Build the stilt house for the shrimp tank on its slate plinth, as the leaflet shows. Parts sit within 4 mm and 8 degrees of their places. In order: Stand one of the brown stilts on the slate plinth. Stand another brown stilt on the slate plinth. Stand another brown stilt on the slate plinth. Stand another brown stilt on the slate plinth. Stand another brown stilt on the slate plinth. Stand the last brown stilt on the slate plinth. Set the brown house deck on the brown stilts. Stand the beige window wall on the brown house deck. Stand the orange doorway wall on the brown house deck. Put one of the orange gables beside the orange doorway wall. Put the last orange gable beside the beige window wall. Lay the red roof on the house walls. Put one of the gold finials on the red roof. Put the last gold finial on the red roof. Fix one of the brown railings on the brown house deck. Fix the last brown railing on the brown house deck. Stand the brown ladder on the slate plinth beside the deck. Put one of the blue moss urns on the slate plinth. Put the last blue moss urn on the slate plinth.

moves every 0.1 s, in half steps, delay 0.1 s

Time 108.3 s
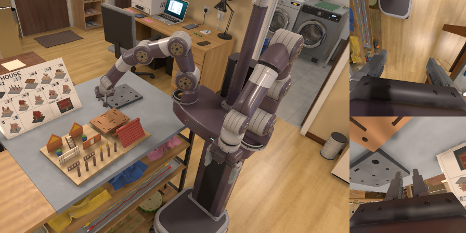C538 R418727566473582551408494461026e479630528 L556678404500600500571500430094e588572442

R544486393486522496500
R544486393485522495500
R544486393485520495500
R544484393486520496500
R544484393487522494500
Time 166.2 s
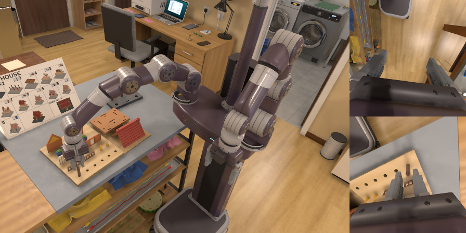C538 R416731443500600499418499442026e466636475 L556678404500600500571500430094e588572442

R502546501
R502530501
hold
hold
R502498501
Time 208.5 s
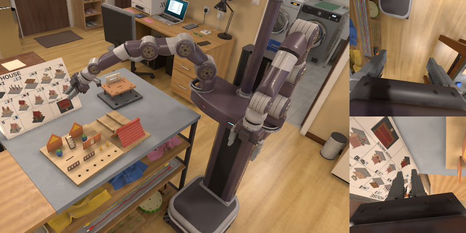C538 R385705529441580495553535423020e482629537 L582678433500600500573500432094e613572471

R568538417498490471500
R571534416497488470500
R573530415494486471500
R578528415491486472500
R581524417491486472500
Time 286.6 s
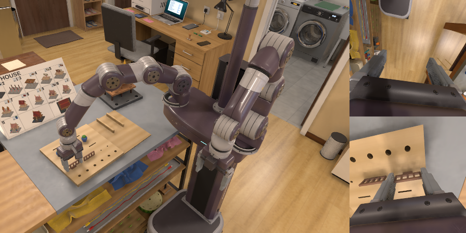C538 R406741454500600500437500423059e449632475 L547678397500600500573500431094e580573436

R503464504
R508460521500502500500
R512456545
R517462577500502500500
R522472599
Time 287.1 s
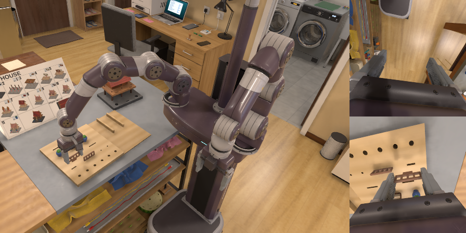C538 R407731458499600500436499423059e451622478 L547679397500600500573500431094e580573436

R524480609501504498500
R525484611
R524486609503502499500
R526488610503504499500e499470564 Le500502500
R524488609
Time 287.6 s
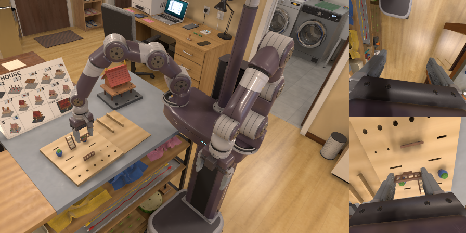C538 R413725487500600499434499425059e453611495 L547678397500600500573500431094e579573436

R525488611500502500500
R525486611500502500500
R525486611503504499500
R526486610503504499500
R524488609
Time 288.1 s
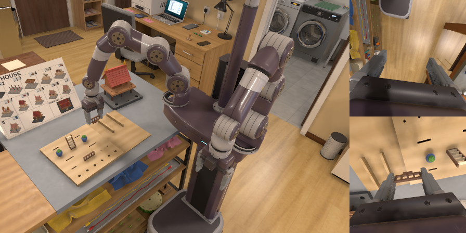C538 R420722519500600499432499427059e456604517 L547678398500600500573500431094e580574436

R524488609502502501500
R526488610503504499500
R526486610
R523486610501502498500
R523486610500504500500
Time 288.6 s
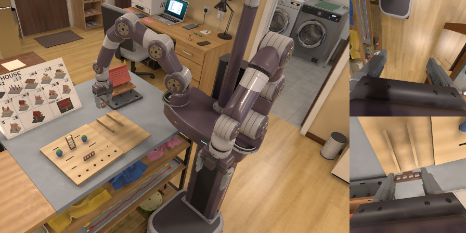C538 R426719549500600499430500428059e461603535 L547678398500600500573500431094e580574436

R524488609502504501500
R525490611
R523492610503502499500
R521500605503504499500
R520512594
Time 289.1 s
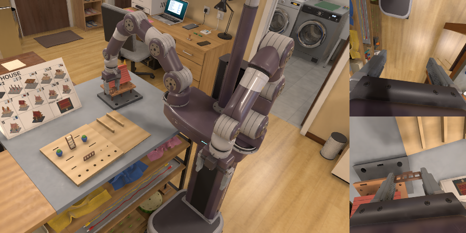C538 R432716578500600499428499431059e467607551 L547678398500600500573500431094e580574436

R513526561502502501500
R508532526
R502520505
hold
hold
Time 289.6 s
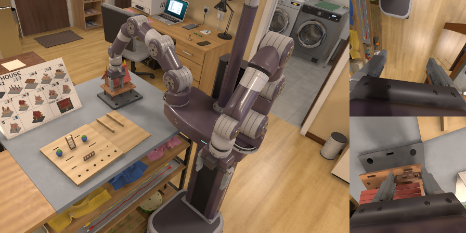C538 R434722589500600500427500432059e468613557 L547678398500600500573500431094e580574436

hold
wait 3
R501498498
hold
hold
R502504496496500498500
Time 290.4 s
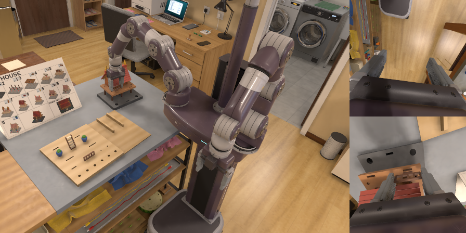C538 R434722589500600500427500432059e467613557 L547678398500600500573500431094e580574436

R504508497495500497500
R503508499
R503506499
R503506499
R503508499
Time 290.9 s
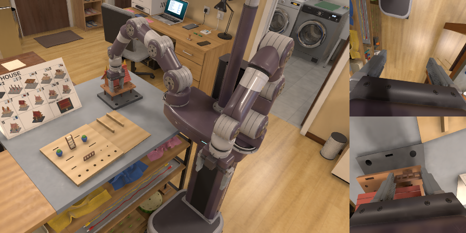C538 R435725589501600497427499432059e467615558 L547678398500600500573500431094e580574436

R501512498
R501516498
hold
hold
hold
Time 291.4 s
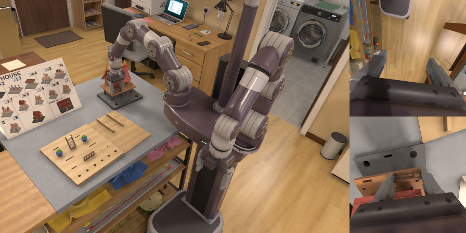C538 R435728589501600498427499432059e466617558 L547678398500600500573500431094e580573436

hold
hold
hold
hold
hold
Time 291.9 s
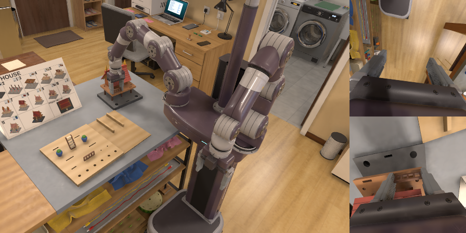C538 R435728589501600498427499432059e466617558 L547678398500600500573500431094e580574436

hold
hold
hold
hold
R501500498500500500511
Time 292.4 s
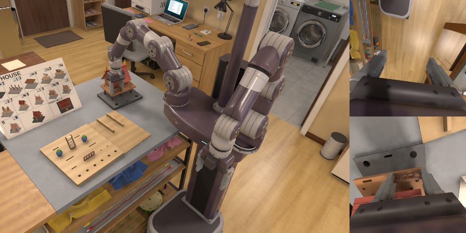C538 R435728589501600498427499432059e466617558 L547678398500600500573500431094e580574436

hold
hold
hold
R503496499
R503488499
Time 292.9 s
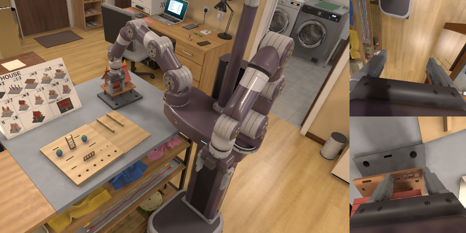C538 R435728589501600498427499432070e466617558 L547678398500600500573500431094e580574436

R501478498
R501468498
R502462496
R500460478501498498500
R496464452501498498500
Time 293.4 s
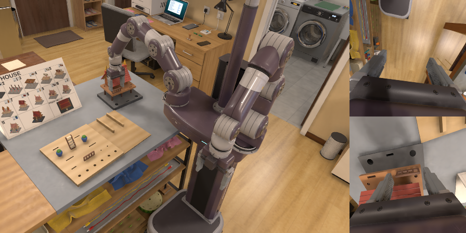C538 R435720587501600498427500431070e468611556 L547678398500600500573500431094e580574436

R491478425503498499500
R490496404502498501500
R489506397500496500500
R490510396
R491512398500498500500
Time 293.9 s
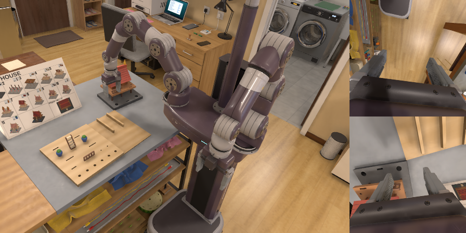C538 R431719563502600500429501429070e464604542 L547678398500600500573500431094e580573436

R491514398499496502500
R490514396
R489512397499498502500
R491514398499496502500
R491514398
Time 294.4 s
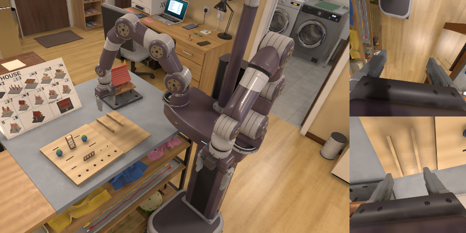C538 R428722538501600500431501428070e460603529 L547678398500600500573500431094e580573436

R489514397499498502500
R489514397499496502500
R489514397
R491514398497498501500
R491514398497498501500
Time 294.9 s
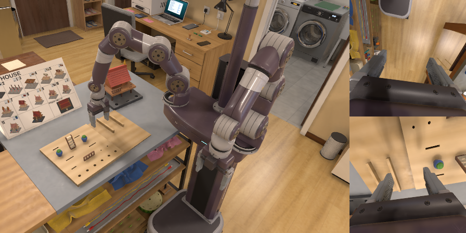C538 R425727508500600501433501426070e455606508 L547678397500600500573500431094e580573436

R489514397499496502500
R489516397
R489518397497496501500
R489522402
R489526411497498501500
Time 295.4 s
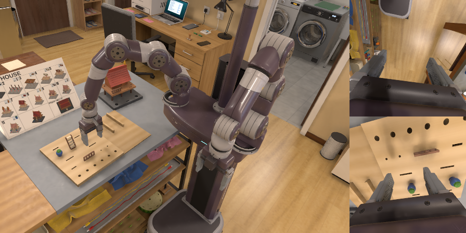C538 R421732480500600500436500424070e453613489 L547678397500600500573500431094e580573436

R494524433
R496520458
R498512481
hold
hold
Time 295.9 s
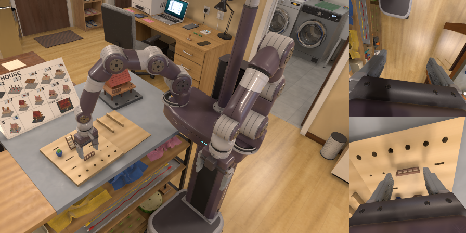C538 R420737470500600500436500423070e452618483 L547678397500600500573500431094e580573437

hold
R503498499
hold
R502504501
R501520503498498499500
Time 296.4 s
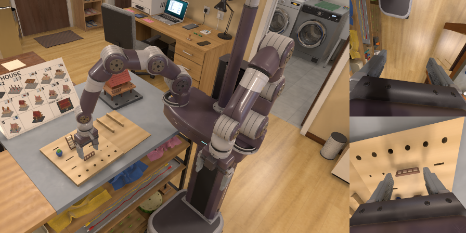C538 R420737470500600500436500423070e452619483 L547678397500600500573500431094e580573436

R499530502
R500530500
R502520501
R502508501
hold
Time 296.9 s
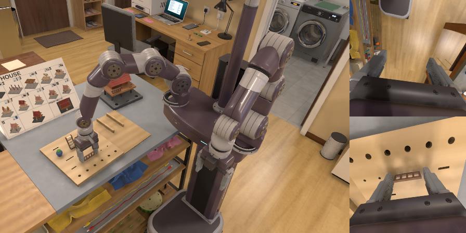C538 R420743470500600499437499423070e450624482 L547678397500600500573500431094e580573436

hold
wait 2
R503498499500500500460
R503498499500500500460
R502498501500500500460
R502498501500500500490
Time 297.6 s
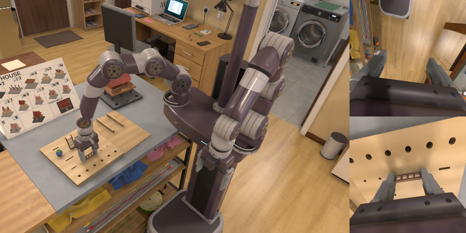C538 R420744470500600499437499423059e450624482 L547678397500600500573500431094e580573436

R502498501500500500490
R502492501502500501490
R502484501
R502476501
R502470501
R502466501
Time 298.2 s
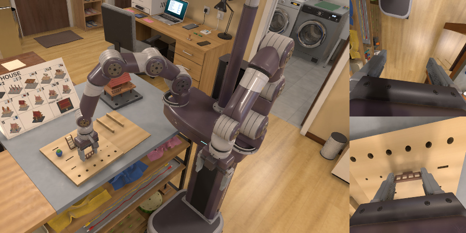C538 R420741470500600500437500423059e451622482 L547678397500600500573500431094e580573436

R501464503
R507462519
R512458539500502500500
R517464566
R522472588
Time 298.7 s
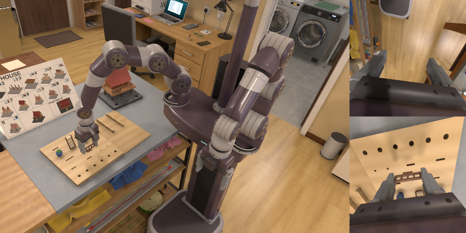C538 R421731474500600499436499423059e454613486 L547679397500600500573500431094e580573436

R526480599503502499500
R526484603503504499500
R526488603
R526488603500502500500
R527488601500504500500
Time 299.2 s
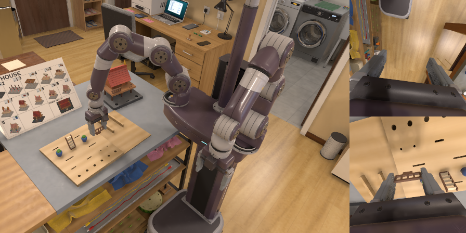C538 R427726500500600499435499424059e456605503 L547678397500600500573500431094e580574436

R529488602
R528488604503502499500
R526488603503502499500
R526488603503502499500
R527488601503502499500
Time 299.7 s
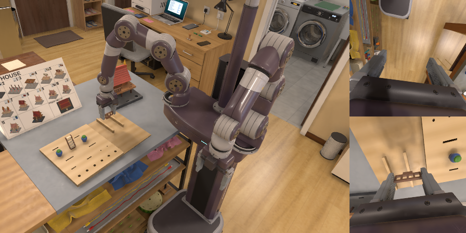C538 R434723531500600499433499426059e462601525 L547678398500600500573500431094e580574436

R526488603503504499500
R524488602
R525488601502502501500
R525488601500502500500
R526488603501502498500
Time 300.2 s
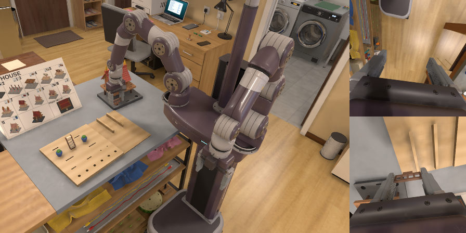C538 R441720558499600499431499428059e469601542 L547678398500600500573500431094e580574436

R526488603503502499500
R524488602503504499500
R526488603
R526490603503502499500
R525492601502502501500
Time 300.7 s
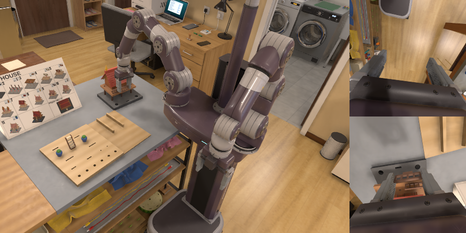C538 R448717583500600499429499429059e475603554 L547678398500600500573500431094e580574436

R523502595502502501500
R522514588
R515526558503502499500
R505530522
R499520502
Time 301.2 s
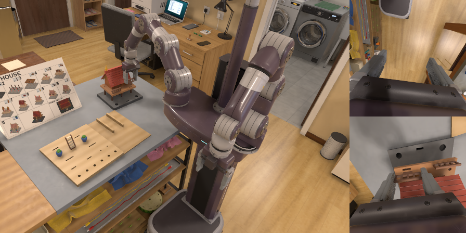C538 R454720607500600499428500431059e479613566 L547678398500600500573500431094e580574436

hold
hold
hold
R503504499497500501500
R503510499496498500500
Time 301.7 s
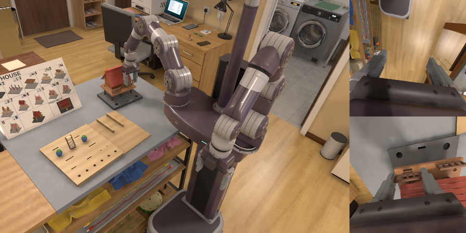C538 R453722607500600500428500431059e479614567 L547678398500600500573500431094e580574436

R503510499
R501508498
R501508498
R501508498
R501512498
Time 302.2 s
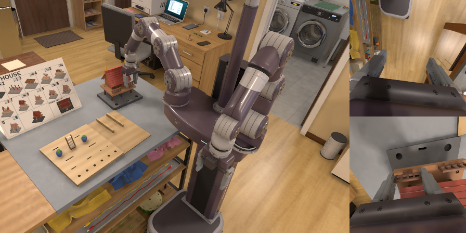C538 R454725607500600498428499430059e479617568 L547678398500600500573500431094e580574436

R501514498
R501510498
hold
R502500496
hold
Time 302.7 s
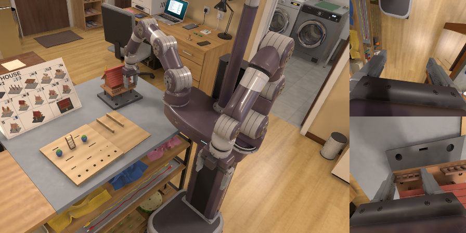C538 R454728607500600498428499430059e478619569 L547678398500600500573500431094e580573436

hold
hold
hold
hold
hold
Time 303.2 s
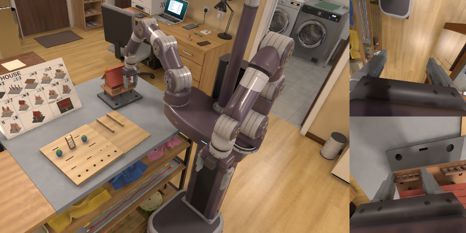C538 R454728607500600498428499430059e478619569 L547678398500600500573500431094e580574436

hold
hold
hold
hold
hold
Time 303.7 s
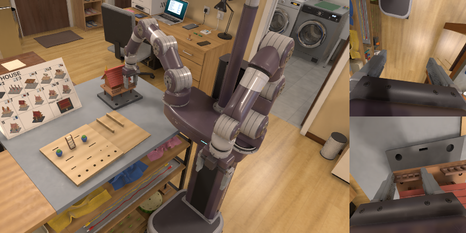C538 R454728607500600498428499430059e478619569 L547678398500600500573500431094e580574436

hold
hold
R501500498500500500510
hold
hold
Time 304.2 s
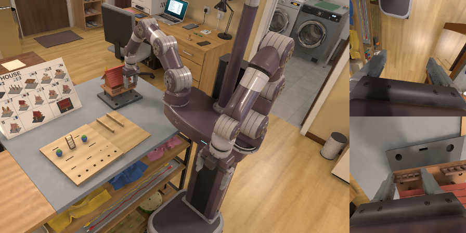C538 R454728607500600498428499430067e478619569 L547678398500600500573500431094e580574436

hold
R501496498
R501488498
R501478498
R501466498
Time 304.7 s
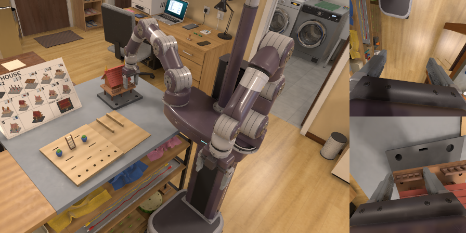C538 R454726607500600498428499430069e479617568 L547678398500600500573500431094e580573436

R501460494
R491458476501500498500
R480462453
R467476429
R458488411498498499500
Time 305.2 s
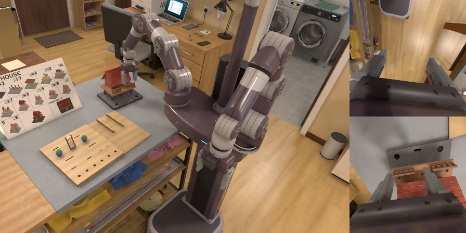C538 R451717601501600499428500430069e477608561 L547678398500600500573500431094e580573436

R454498405498496499500
R455502403500496500500
R455504403
R457504404498498499500
R457504404498496499500
